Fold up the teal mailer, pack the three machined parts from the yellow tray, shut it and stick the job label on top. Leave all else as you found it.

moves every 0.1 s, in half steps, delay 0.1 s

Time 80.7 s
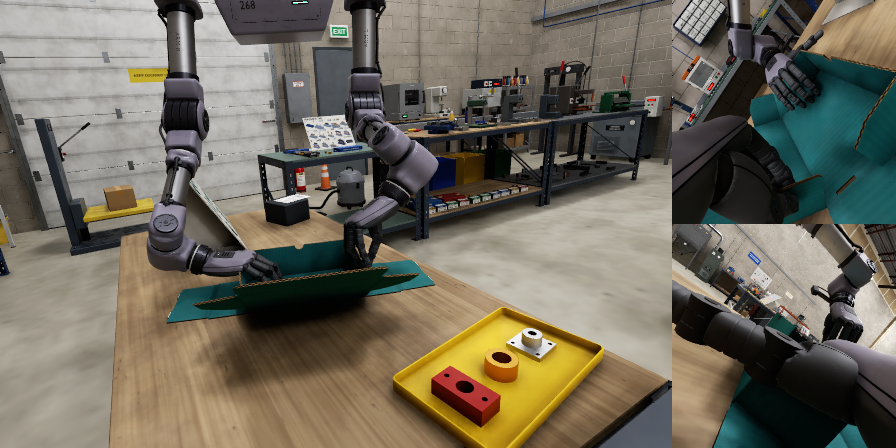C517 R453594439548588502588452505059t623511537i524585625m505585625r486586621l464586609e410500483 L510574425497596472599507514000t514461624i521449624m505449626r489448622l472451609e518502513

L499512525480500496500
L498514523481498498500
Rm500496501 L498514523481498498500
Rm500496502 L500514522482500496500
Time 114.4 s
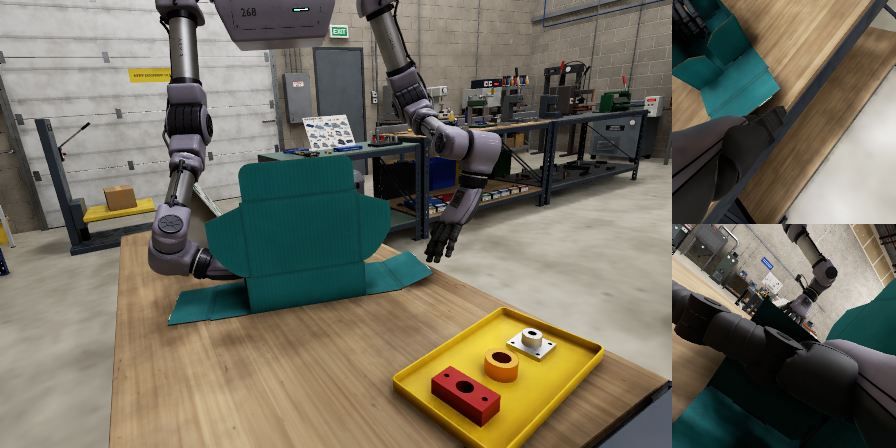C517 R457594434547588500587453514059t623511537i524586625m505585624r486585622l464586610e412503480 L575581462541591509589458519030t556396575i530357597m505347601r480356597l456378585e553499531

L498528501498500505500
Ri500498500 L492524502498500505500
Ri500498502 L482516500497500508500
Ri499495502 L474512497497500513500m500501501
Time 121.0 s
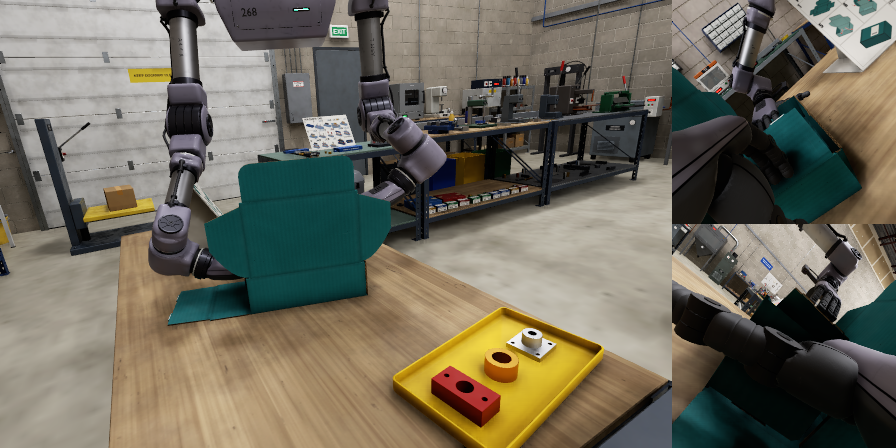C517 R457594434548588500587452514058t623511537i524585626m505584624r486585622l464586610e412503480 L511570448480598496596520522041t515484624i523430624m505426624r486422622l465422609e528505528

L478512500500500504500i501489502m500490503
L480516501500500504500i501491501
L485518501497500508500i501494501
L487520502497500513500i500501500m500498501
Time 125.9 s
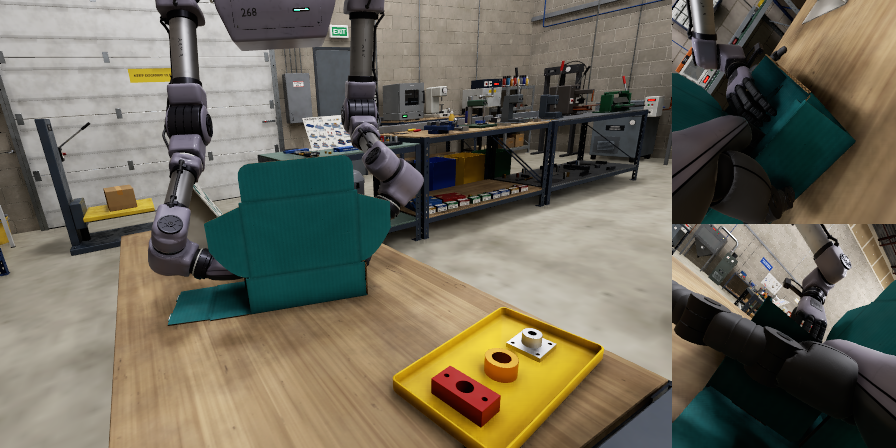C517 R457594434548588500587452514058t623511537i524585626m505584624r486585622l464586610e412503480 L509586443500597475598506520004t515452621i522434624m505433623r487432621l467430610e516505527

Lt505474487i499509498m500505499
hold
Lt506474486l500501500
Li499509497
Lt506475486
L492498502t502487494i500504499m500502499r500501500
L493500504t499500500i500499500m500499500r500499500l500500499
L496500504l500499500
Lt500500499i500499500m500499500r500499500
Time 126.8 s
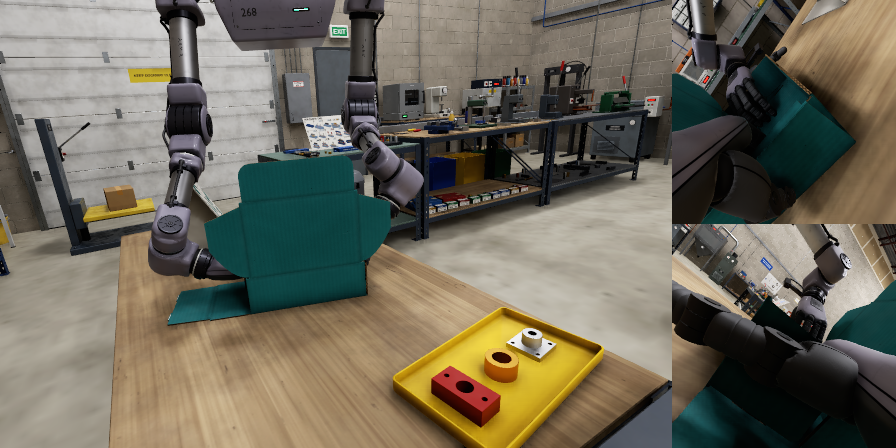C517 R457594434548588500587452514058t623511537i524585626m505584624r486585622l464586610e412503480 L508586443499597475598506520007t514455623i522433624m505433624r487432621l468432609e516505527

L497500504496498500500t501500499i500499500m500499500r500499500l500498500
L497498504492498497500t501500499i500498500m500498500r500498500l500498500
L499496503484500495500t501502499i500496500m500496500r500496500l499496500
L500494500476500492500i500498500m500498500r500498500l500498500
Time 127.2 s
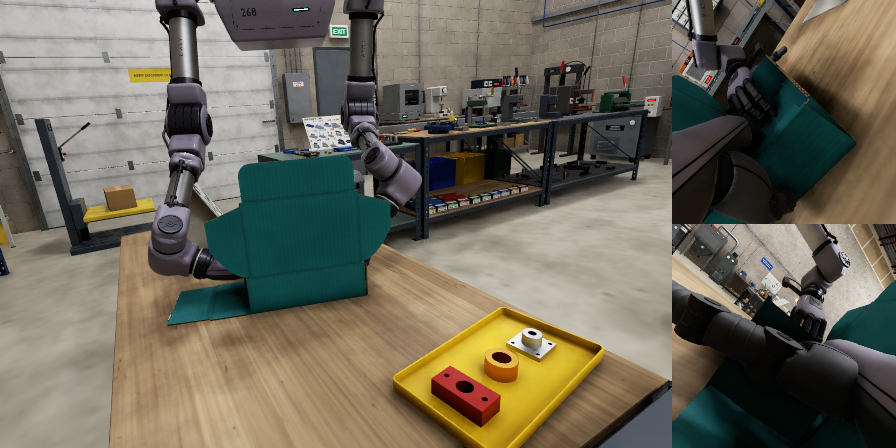C517 R457594434548588500587452514058t623511537i524585626m505584624r486585622l464586610e412503480 L508586443500596473598506521010t514457623i522432624m505431624r487431621l467431609e515504528

L501494502472498489500
L501496502470498490500i500502500m500502500r500502500l500502500
L500498500471500492500t500503501
L500498500471500492500t500508502i500501501m500502501r500502500l500502500
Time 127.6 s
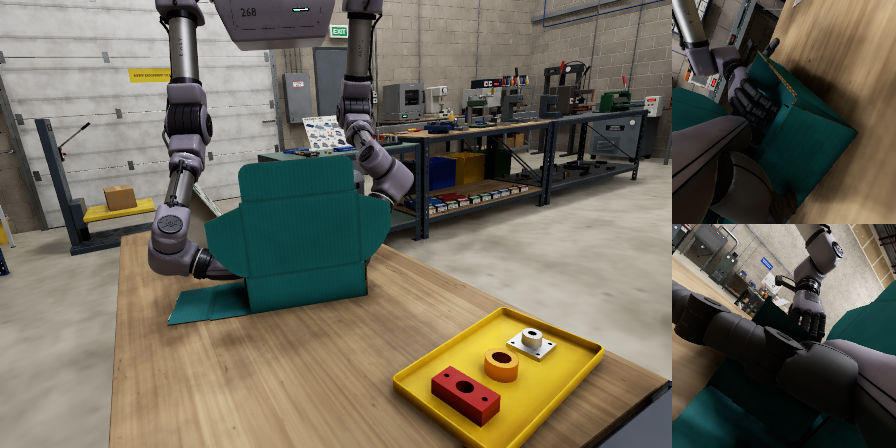C517 R457594434548588500587453514059t623511537i524585626m505585624r486585622l464586610e412503480 L508584442508587452598503521013t515458622i523431624m505430624r487430621l467429609e513502536

L502498499470500493500t500513502r500502500l500502500
L502502499470500495500i500501501m500501501r500502500l501502500
L502502499476500496500t500508500m500502500r500502500
L501502502482500496500t500503500i500502500m500502500
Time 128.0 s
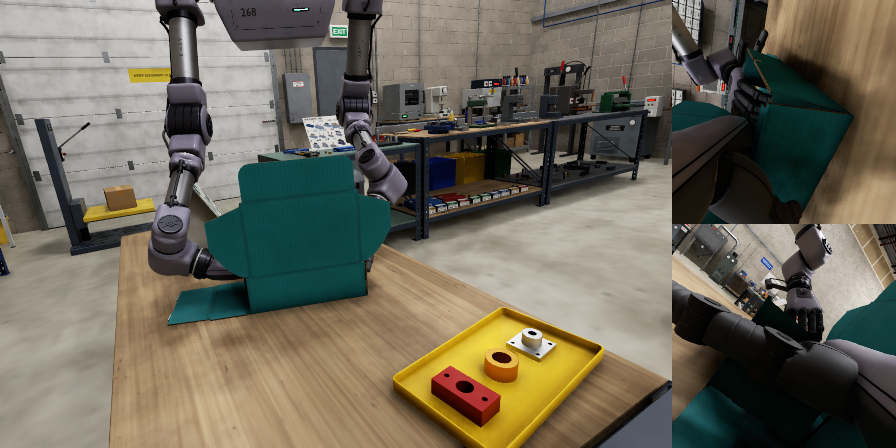C517 R457594434548588500587453514059t623511537i524585626m505585624r486585622l464586610e412503480 L508584440512576436598502520023t515469624i522431625m505431625r487432621l467431609e513501540

L501504502489500496500t500502500i500502500
L501506502
L503512501
L502518504
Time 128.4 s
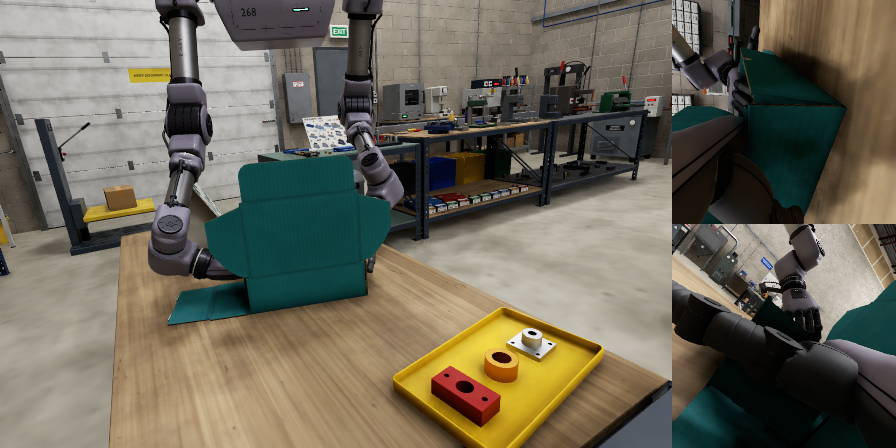C517 R457594434548588500587453514059t623511537i524585626m505585624r486585622l464586610e412503480 L509584440513570430598502520024t515472624i522433625m505433625r487433621l468432609e514501541

L503518505
hold
L504514504
hold
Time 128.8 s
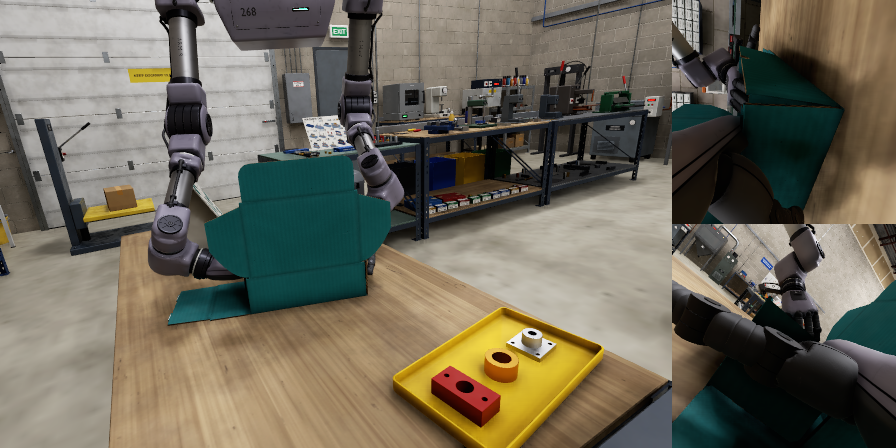C517 R457594434548588499587453514059t623511537i524586626m505585624r486585622l464586610e412503480 L508585440513572431598502521024t515473624i522434625m505433625r487433621l468432609e514501540

Lt500501500i500499500m500499500r500499500l500499500
L504506503t500505500i500496500m500496500r500496500l499496500
L504494503t500508500i501492500m500492500r499492500l499493501
L501488502t500510500i501490500m500490500r499490500l498491500
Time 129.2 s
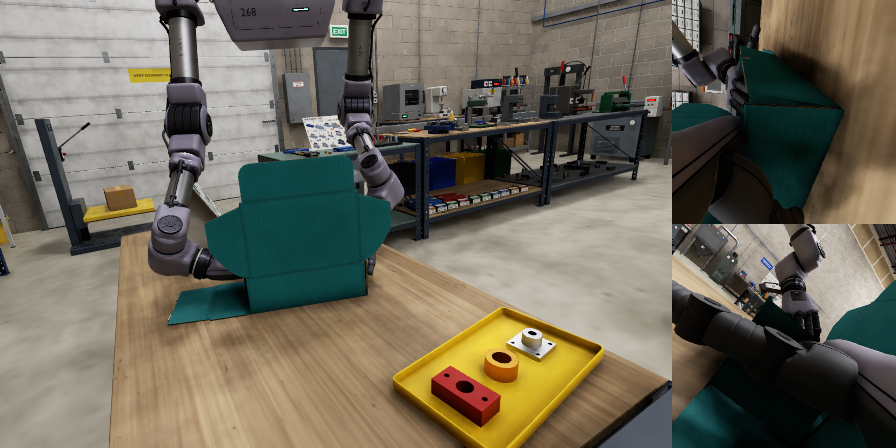C517 R457594434548588499587452514059t623511537i524586626m505585624r486585622l464586610e412503480 L508585440513572432598502521026t515474624i522432625m505432625r487432621l467431609e514501540

L500486500t500511500i501489500m500489500r499489500l498490500
L498488501501502502500t500511500i501489500m500489500r499489500
L497494504513502503500
L496496504522500504500m500496500l499497500
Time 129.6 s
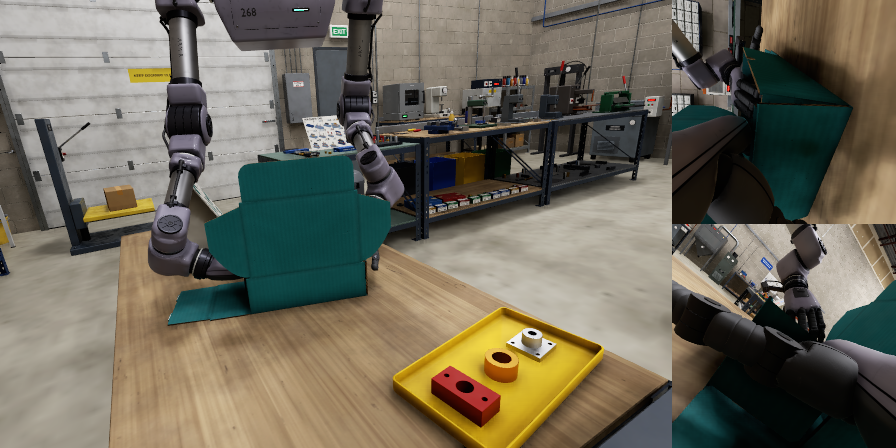C517 R457594434548588499587452514059t623511537i524586626m505585624r486585622l464586610e412503480 L508583440513571431598502520052t515486624i524420626m505419625r486419621l465420609e513501541

L493496504532500506500i500499500
L491500504537500506500l499497500
L493502504537498506500
L492504502538498503500
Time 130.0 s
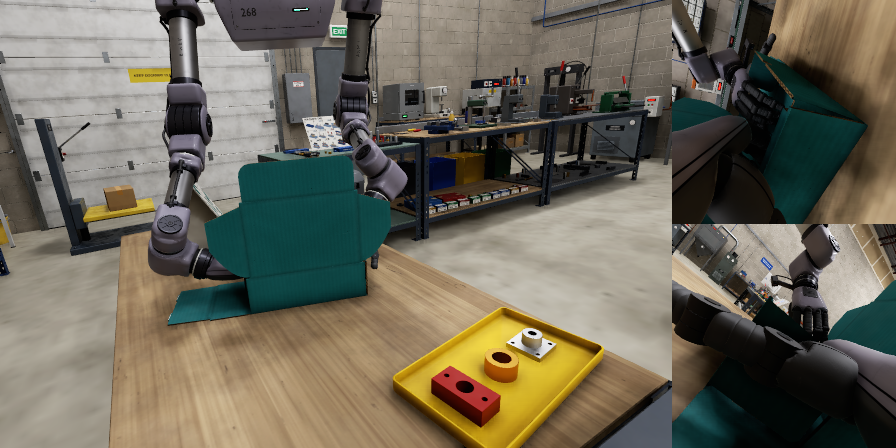C517 R457594434548588499587452514059t623511537i524585626m505585624r486585622l464586610e412503480 L507583441509585448598502520060t515491624i524416626m505416625r486415621l464416609e510502537

L491506500539498503500
L491506500535498503500
L491506500533498504500
L491504500531498504500
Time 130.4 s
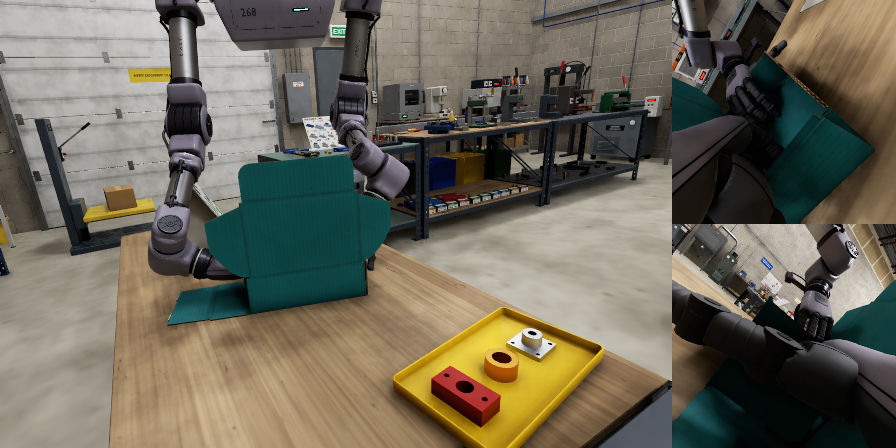C517 R457594434548588499587452514059t623511537i524586626m505585624r486585622l464586610e412503480 L504584441506597475598500522060t515491624i524416626m505416625r486415621l464415609e508504525

L492504497530500503500
L495504498521500503500
L498502501510500502500
hold
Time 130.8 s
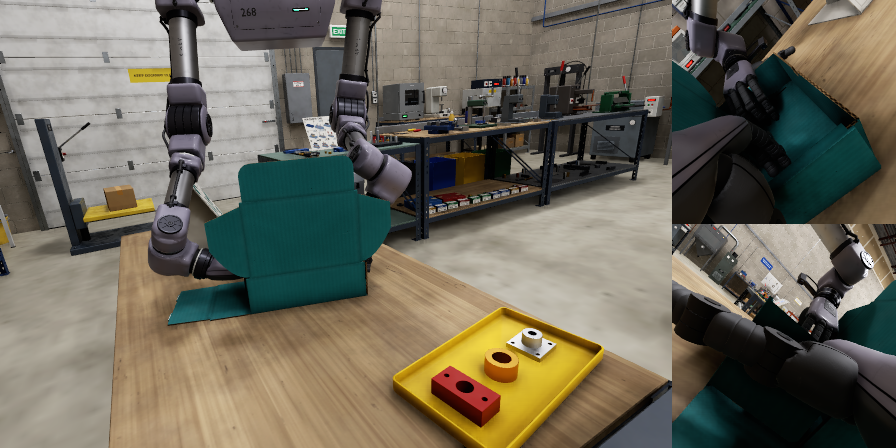C517 R457594434548588499587452514059t623511537i524586626m505585624r486585622l464586610e412503480 L502585441503600493597498522060t515491624i524416626m505416625r486415621l464415609e508504518

hold
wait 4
L500502504
R500510513e503496501 L500504504
R500500513e503486501 Le504486494
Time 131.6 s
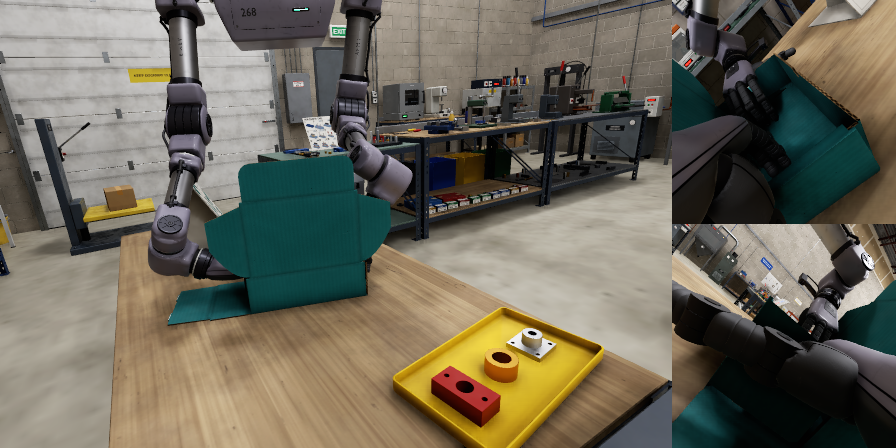C517 R457594434548588499587453514059t623511537i524585626m505585624r486585622l464586610e412503480 L502585441503600494598498522060t515491624i524416626m505416625r486415621l464415609e508504518

R499488512i500500499e502476499 Le506476490
R501480506i500502499e502472499 L501500502e506474490
R502480499e502476499 L501498497e504478491
R502488499e500486500 Le502486495
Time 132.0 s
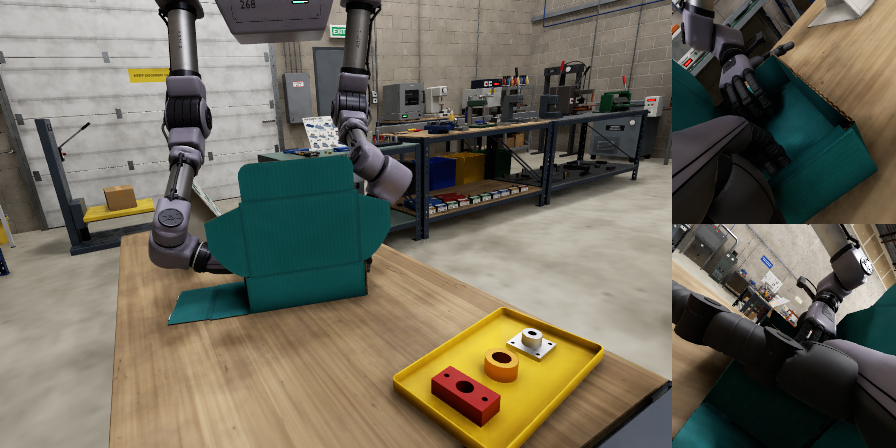C517 R457590435547588499587453513056t623511537i524585625m505581625r486585622l464586610e413498480 L503585442504600494598498522060t515491624i524416626m505416625r486415621l464415609e510499516

hold
hold
hold
R498492501500498500500t500503502i500504500m500505501r499506500l499503499
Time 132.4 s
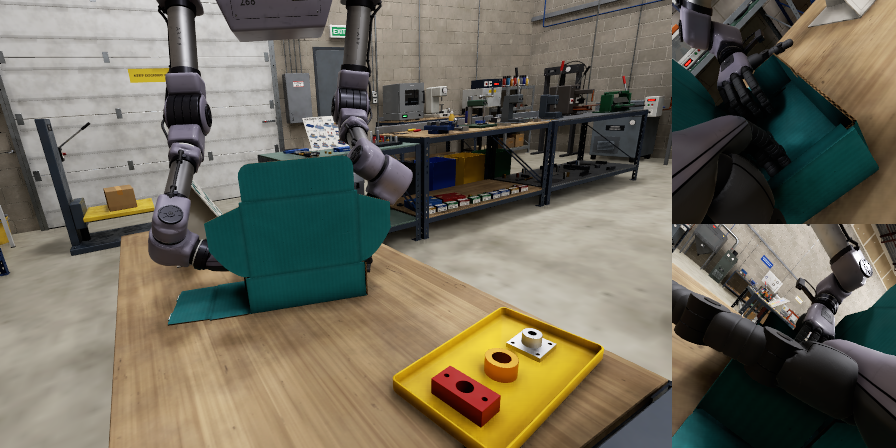C517 R457590435547588499588454514057t623511537i524586625m505580625r486585622l464586610e413497480 L503585442504600494598498522060t515491624i524416626m505416625r486415621l464415609e510499515

R488456504507490501500t493538518i505546483m500561488r494559476l494529483
R478420509513482500500t472567530i506552477m500570479l493533479
R471418508510484502500t441582533
R466436504t439561522m500521484
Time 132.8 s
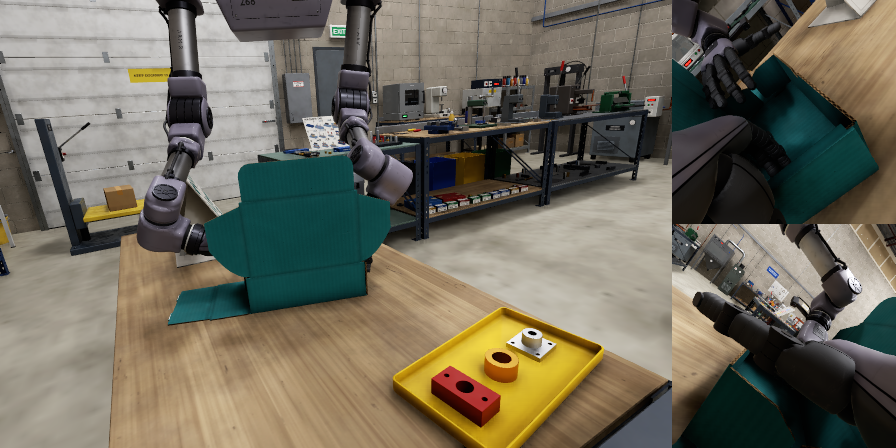C517 R453578436546588508586453518064t612556559i529630609m505641613r480639603l458614594e411499487 L503585442503600494598498522060t515491624i524416626m505416625r486415621l464415609e510499515

R465454497i501509491m500506494l499504496
R464466496i501506494m500503497l499503496
R465474493t491504500
R468484494501500502500i500501499l500502498
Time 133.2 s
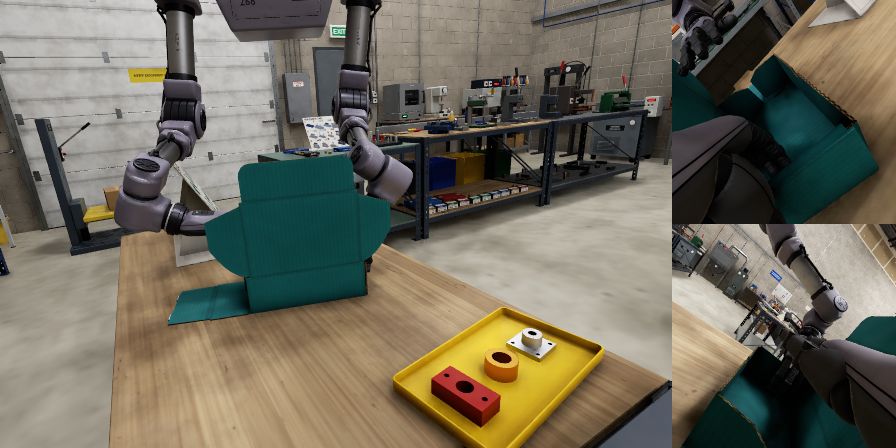C517 R445568436545589509586454519030t558603574i530643597m505653602r480644598l456620588e403499494 L503585442503600494598498522060t515491624i524416626m505416625r486415621l464415609e510499515

R470486493498502505500
R470488493496502509500
R470490495494502510500
R470490495493502513500l500501498
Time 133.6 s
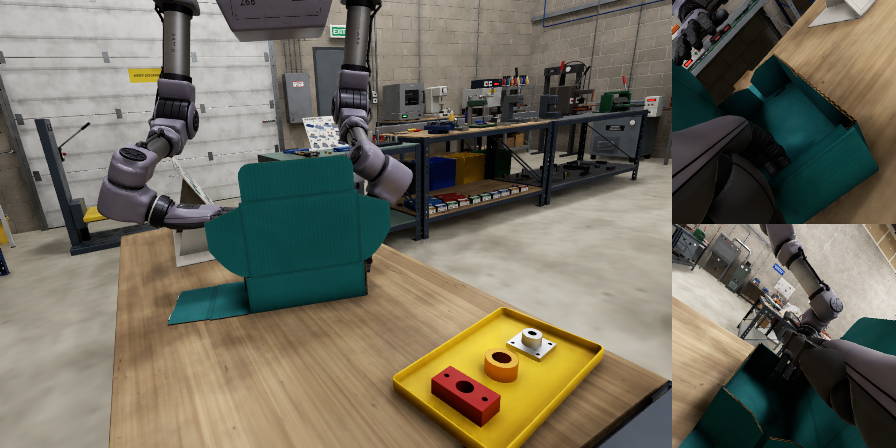C517 R439565434541591507589458519029t555604574i530643597m505653602r480644598l456622585e399499495 L503585442503600494598498522060t515491624i524416626m505416625r486415621l464415609e510499515

R472490494493502517500
R474490493492502520500
R474492493490502521500l500501499
R474494493489502523500
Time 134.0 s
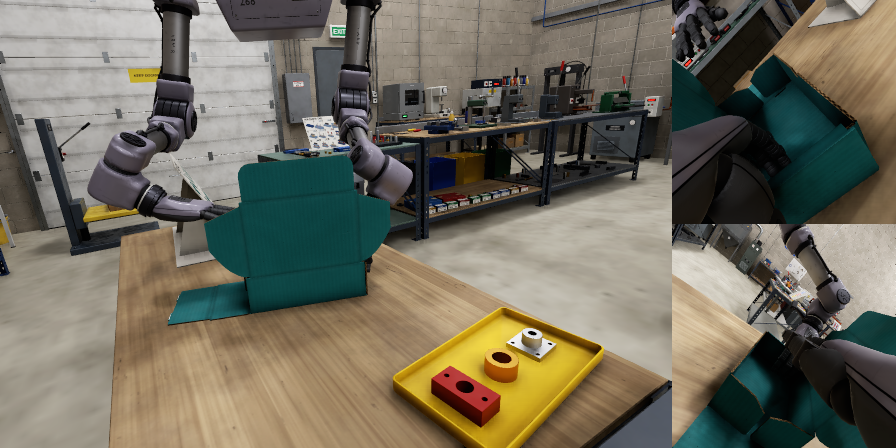C517 R432563432529596500594472520029t555604574i530643597m505653602r480644598l456621587e397498499 L503585442503600494598498522060t515491624i524416626m505416625r486415621l464415609e510499515

R475496495488502524500l500502498
R478496491487502527500l500502498
R478498491486500530500
R479498490486500530500 L500500500
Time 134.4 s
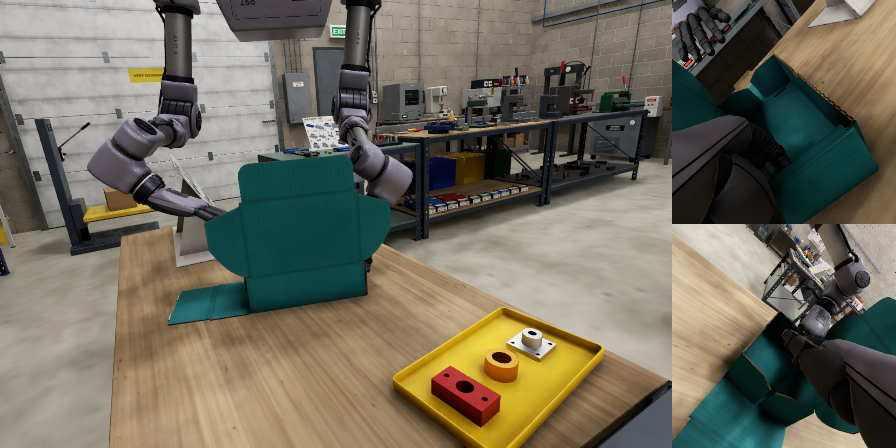C517 R425562430507599489598495521029t555604574i530643597m505653602r480644598l456623585e399499505 L503585442503600494598498522060t515491624i524416626m505416625r486415621l464415609e510499515

R488500495491500518500
R495500498
hold
hold
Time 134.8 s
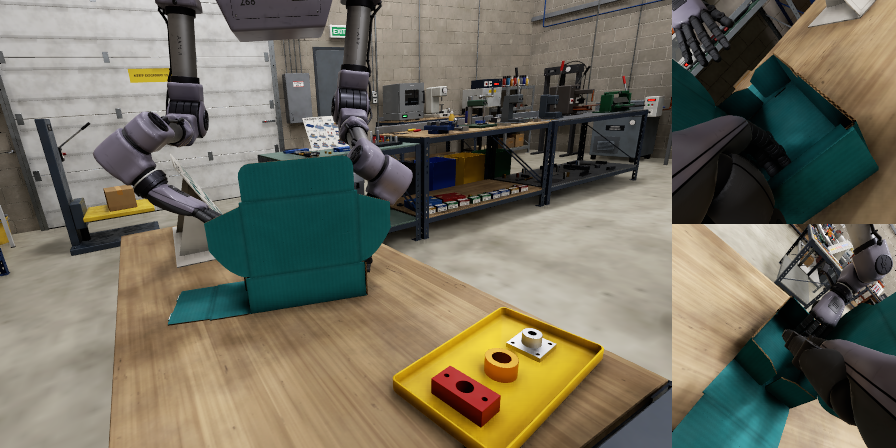C517 R423562429500599485598504521029t555604574i530643597m505653602r480644598l456623585e402499506 L503585442503600494598498522060t515491624i524416626m505416625r486415621l464415609e510499515

R456500493505502511500 L497504499
R411502487513502521500 L495506498
R394506481513502525500 L489508496
R406514482510502524500 L493508499500502500500
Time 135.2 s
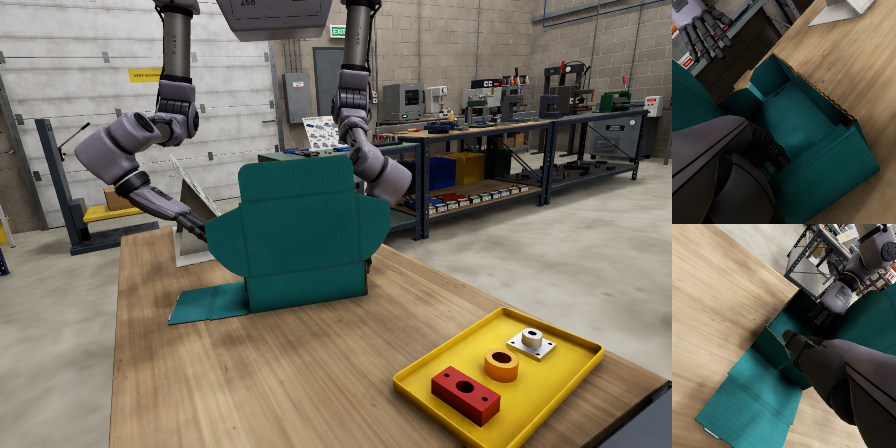C517 R408563426487599491597514520029t555604574i530643597m505653602r480644598l456623585e394498501 L501586441503600494598498522060t515491624i524416626m505416625r486415621l464415609e509499515

R414524485505502524500 L501510502
R421528486502502521500 L499510498
R428536487499500521500 L500510500
R438544489497500521500 L500510500
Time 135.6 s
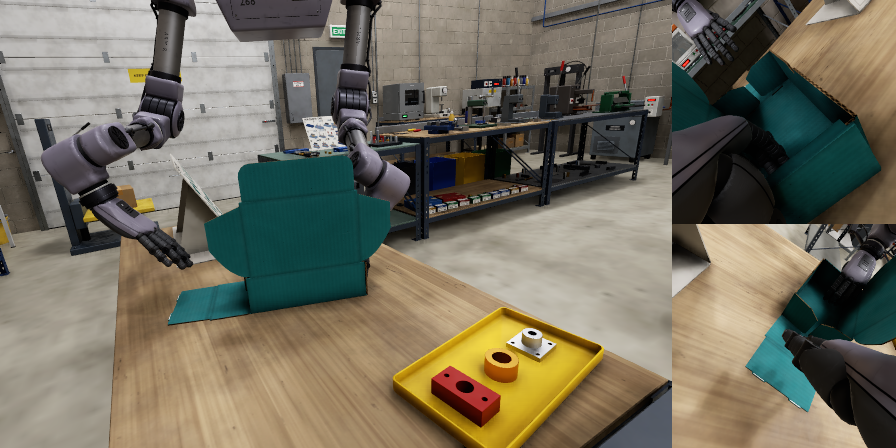C517 R391568423473596494594528520029t555604574i530643597m505653602r480644598l456623585e390497496 L501588441503600494598498521060t515491624i524416626m505416625r486415621l464415609e510499514

R447556488495500521500 L500512500
R455562491495500521500 L501516502
R472542494 L503516501
R493512499
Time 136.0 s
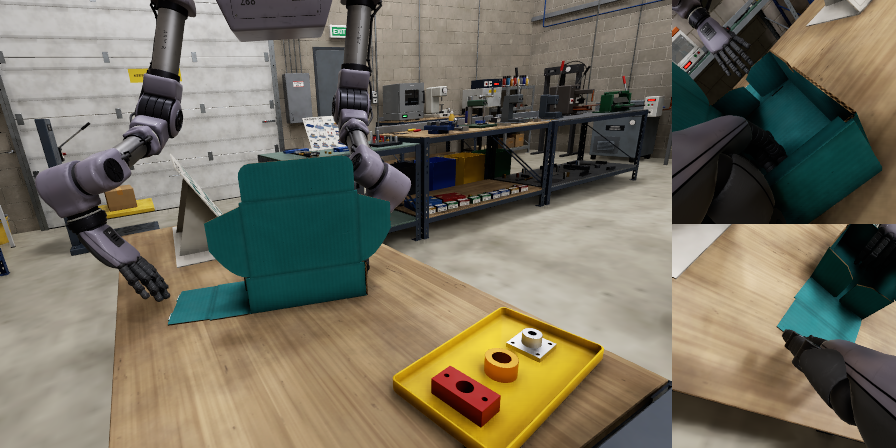C517 R380580421459591492589541519029t555604574i530643597m505653602r480644598l456623585e391496490 L501589441502600494598500521060t515491624i524416625m505416625r486415621l464415609e510499513

hold
L501514502t501500501
R500502500 Li500499501
R503516501499500503500
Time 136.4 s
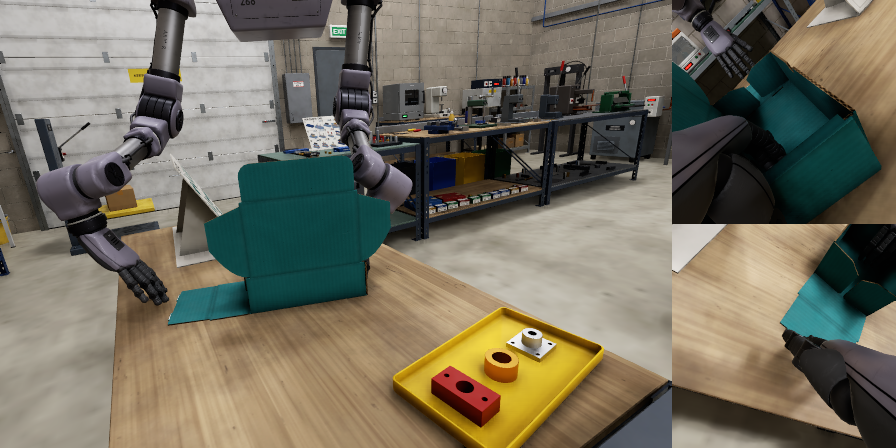C517 R379581421459591491589542518029t555604574i530643597m505653602r480644598l456623585e391496490 L501589441501600494598500521060t515491625i524416625m505416625r486415621l464415609e511499513

R507528501500500504500
R512522501499500503500 Lt500501500i500501501r500501500l500501500
R513508503 Lt500496499i500504500m500501500r500505500l501505500
R516502505 Lt500494499i500505500m500502500r501506500l501506500
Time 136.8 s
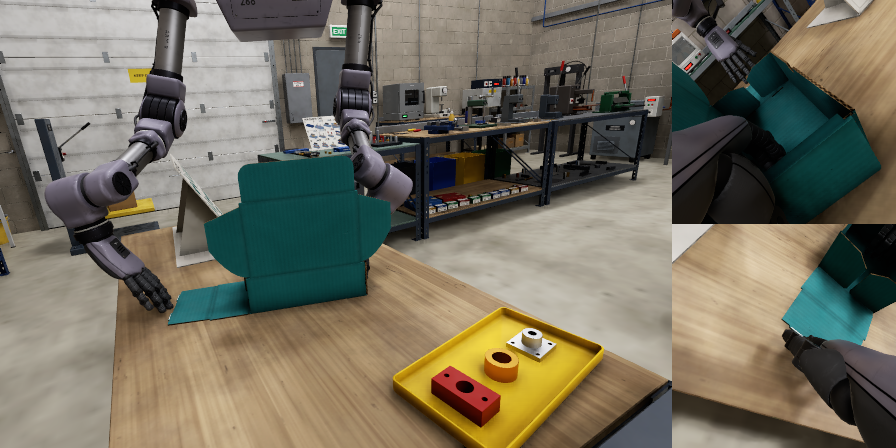C517 R381584421458590490588543518029t555604574i530643597m505654601r480644598l456623585e394497489 L501589441501600494598501520060t515491625i524417625m505416625r486416621l464417609e511499512

R519502506 Lr501506500l501505500
R516502505 Lt500494500i499506500m500504500r500505500l501504500
R514504506m500501499 Lt500496500m500503500l501503500
R512502505 Lt500498500i500504501m500502500
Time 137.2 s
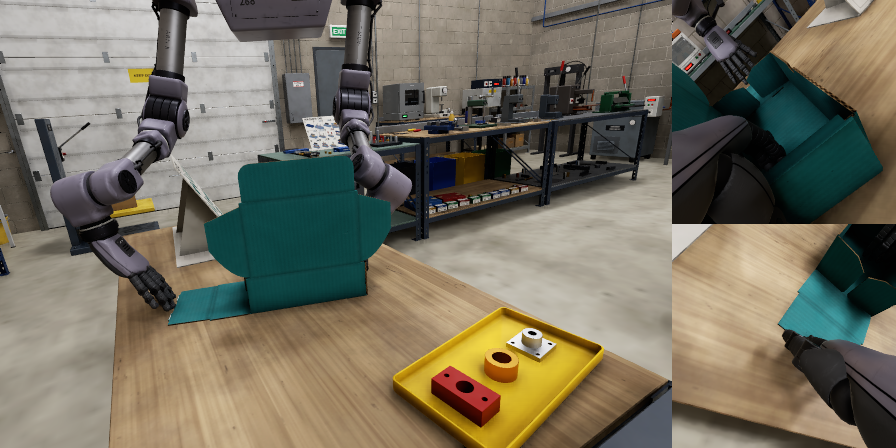C517 R384584421458590490588543518027t555604574i530643597m505650606r480644598l456623585e396497490 L501589441501600494598501521054t515487624i524418625m505419625r487423621l466423609e511499512

R509498504 Lt500499500
R506490504m500505495 Lt500500501m500499500
R504482504 Lt500501500i500503500
R506476504m500506493
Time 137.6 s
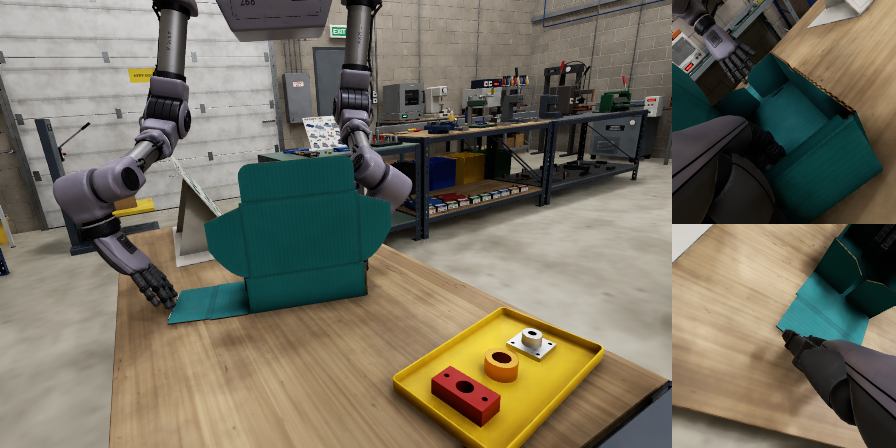C517 R384582422457590490588544518026t555604574i530643597m505648607r480644598l456623585e396498491 L501589441500600494598501521055t515488625i524417625m505419625r487424621l466424609e511499513

R509474504m500507493
R513474504m500508492
R518474504m500508491
R523474506m500511486
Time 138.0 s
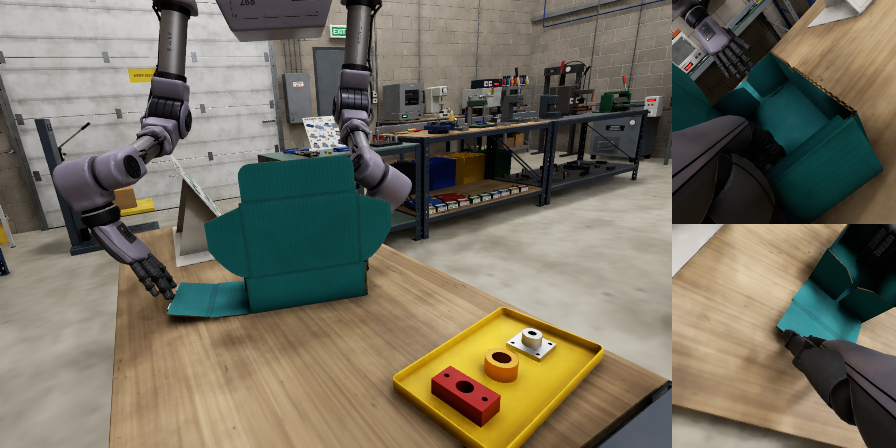C517 R385576422456589490588545518026t555604574i530643597m505648609r480644598l456623585e395498493 L501589441501600494598500521056t515489624i524418624m505419625r487424621l466424609e511499512

R526478507 Lt500500501
R529480508m500513483 Li500502501
R531482509m500513483
R536484509m500514482 Lt500499500
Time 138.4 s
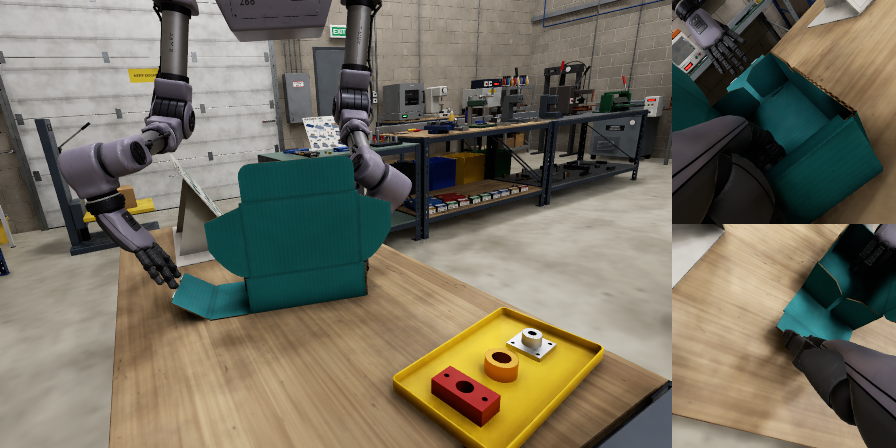C517 R389570423456589490588545518026t555604574i530643597m505647610r480644598l456623585e397498497 L501589441501600494598501520058t515491625i524418625m505419625r487424621l466424609e511499513

R533486508m500514481
R512482505m500514480
R485480501m500510484
R446498491m500500499
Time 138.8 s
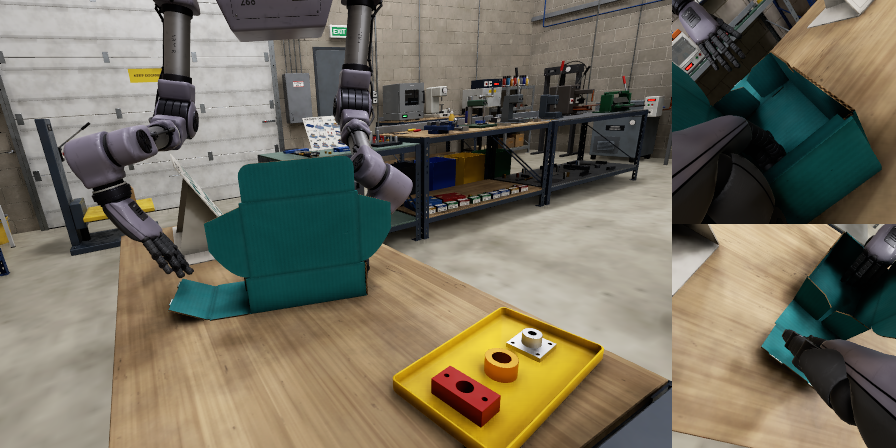C517 R391566423458590490588543518032t555604574i530643597m505659595r480644598l456623585e396498498 L501589441501600494598501521058t515490625i524416625m505419625r487424621l466424609e511499512

R430530486m500495506
R447564488500500500500m500495507
R470582495501500497500
R488556499m500499500
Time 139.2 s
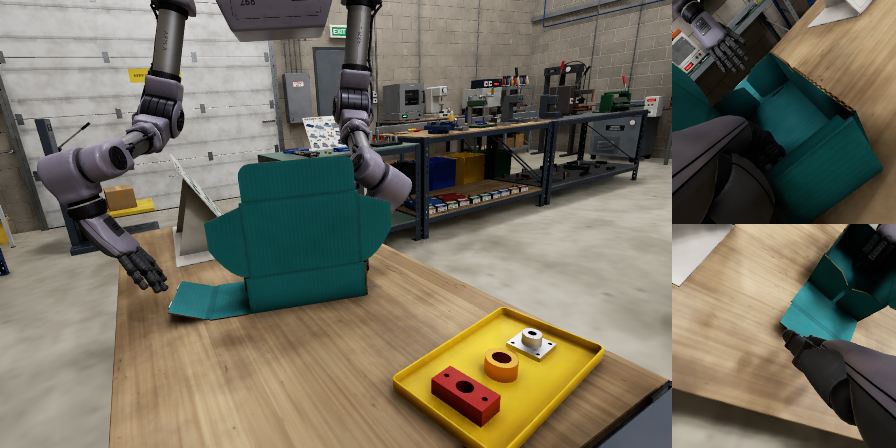C517 R380576421458590491588543518029t555604574i530643597m505653603r480644598l456623585e391497493 L501589441501600494598501521058t515491625i524417625m505419625r487424621l466424609e511499513

Rm500500499
hold
Rm500499500
R500502500m500503496
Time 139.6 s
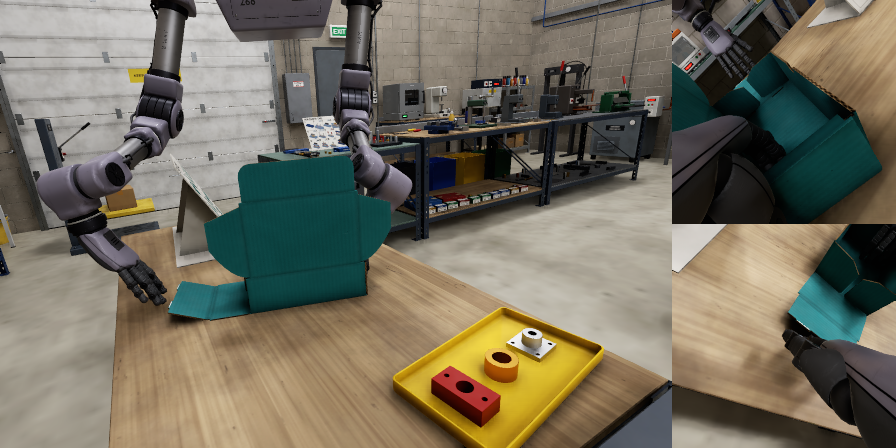C517 R379580421458590491589543518027t555604574i530643597m505649607r480644598l456623585e391497490 L501589441501600494598501521058t515491625i524417625m505419625r487424621l466424609e511499512

R500516500501500497500m500504495
R503528501500500496500
R509526500501500493500
R515518504502500490500
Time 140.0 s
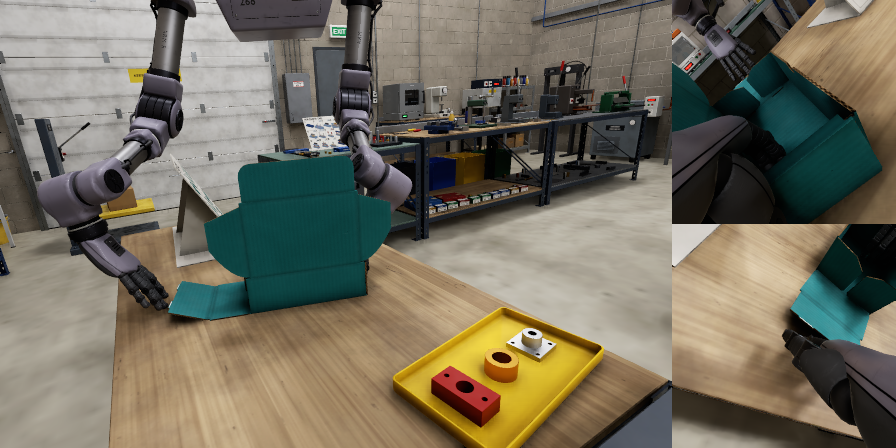C517 R380584421460591492590540519028t555604574i530643597m505650606r480644598l456623585e392496488 L501589441501600494598500521058t515491625i524417625m505419625r487424621l466424609e511499512

R522514504502500490500m500503496
R530516507503500487500m500503495
R533516508503500483500m500503495
R533514508504500480500m500503495
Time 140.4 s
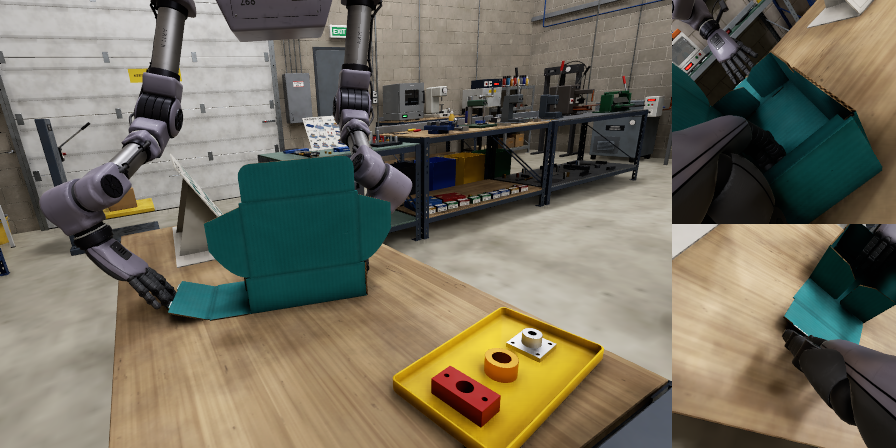C517 R386587422472596493594529519028t555604574i530643598m505651605r480644598l456623585e393496485 L501589441501600494598501521058t515491625i524417625m505419625r487424621l466424609e511499512

R536512509504500480500m500503494
R539512507504500480500m500503494
R544514507504500478500m500500499
R545514509504500478500
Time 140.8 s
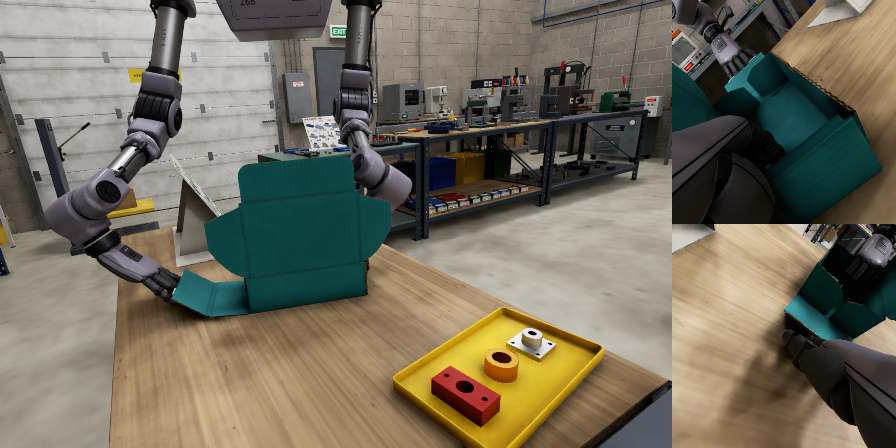C517 R395591424487599497597513520028t555604574i530643597m505652604r480644598l456623585e394496482 L501589441501600494598501521058t515491625i524417625m505419625r487424621l466424609e511499512

R540506509504500480500m500499500r500501499
R538498508504500485500m500503495
R537488506502500490500
R535480507502500495500
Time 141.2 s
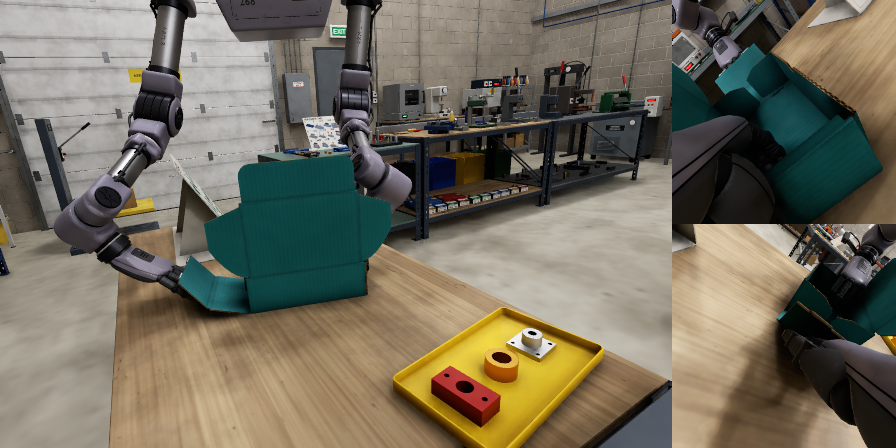C517 R404590426498600499598502520027t555604574i530642598m505650607r480644599l456623585e395496482 L501589441501600494598501521057t515491625i524417625m505419625r487424621l466424609e511499512

R533472508
R527468504i500501498r500502497
R515480504r500503497
R505492502499500498500m500499500
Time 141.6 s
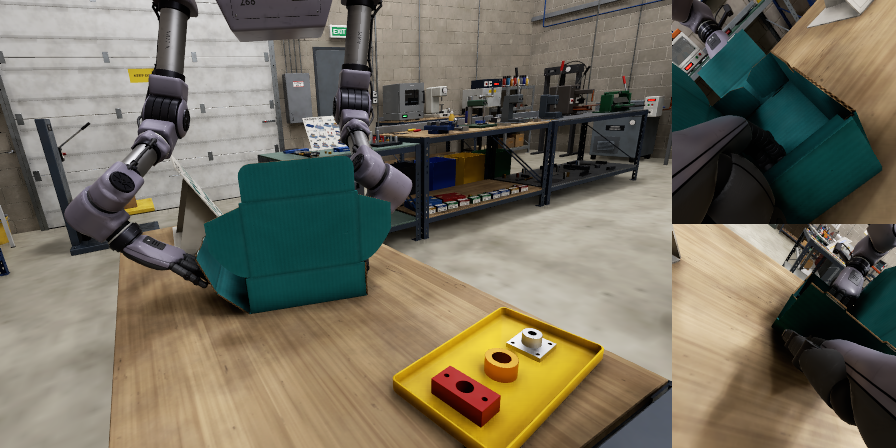C517 R410585427499600500598501520027t555604574i530642597m505650606r480644598l456623585e397497488 L501589441501600494598501521058t515491625i524417625m505419625r487424621l466424609e511499512

Rm500503496
Rr500501499
Ri500499501
Rt513491504i500498502m500503496r500500499
Rt529459521i499495505m500496501r500498502
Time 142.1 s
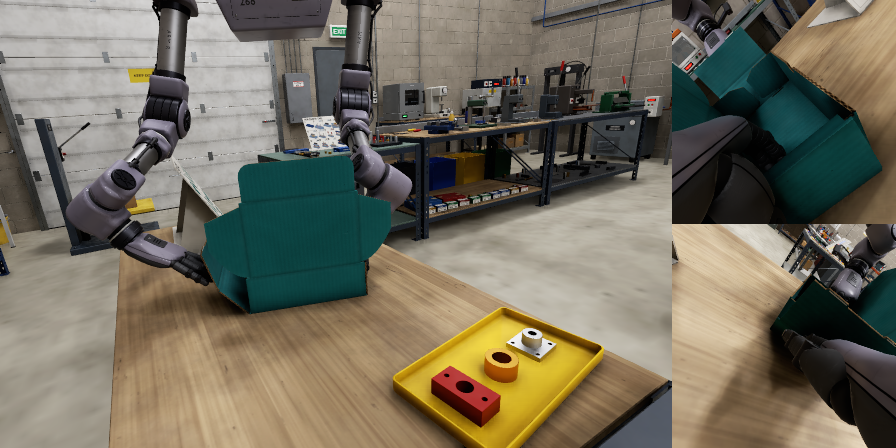C517 R410585427500600499598500520027t555604574i530643597m505650607r480645598l456623585e397497488 L501589441501600494598500521058t515491625i524417625m505419625r487424621l466424609e511499512

Rt519420538i499492506m500490502r500497501l500501498
Rt479391538i499492505m500487499r501492504
Rt437393516m500490497r501490503l499502497
Rt439429498i500498501m500495495r501494500
